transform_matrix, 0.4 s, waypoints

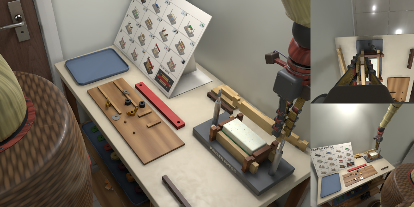R 672 -105 139, 0 -1 -100, -99 -14 0, 11. Camera 140 -510 732, 32 69 -66, 91 -42 0
matrix: 0.143 -0.990 0.000 0.672 -0.990 -0.143 -0.008 -0.105 0.007 0.001 -1.000 0.139; gripper: 0.011

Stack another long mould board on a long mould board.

matrix: 0.147 -0.989 -0.001 0.671 -0.989 -0.147 -0.005 -0.106 0.005 0.002 -1.000 0.136; gripper: 0.007
